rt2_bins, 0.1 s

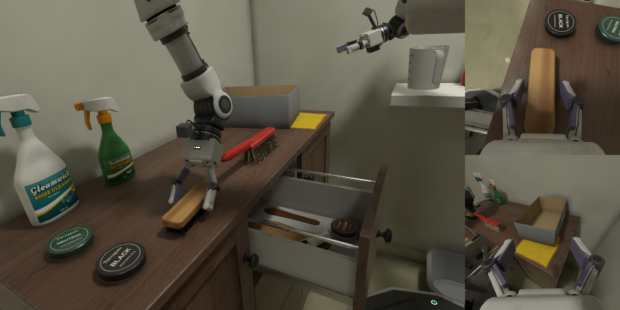R 638 -60 1059, 23 93 -29, 97 -25 -4, 96. L 144 587 849, -55 40 -73, 59 81 0, 66. Camera -370 594 1153, 91 -18 -38, -23 -97 -10

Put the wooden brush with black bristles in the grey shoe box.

0 128 128 128 128 128 128 0 128 127 128 128 128 128 80
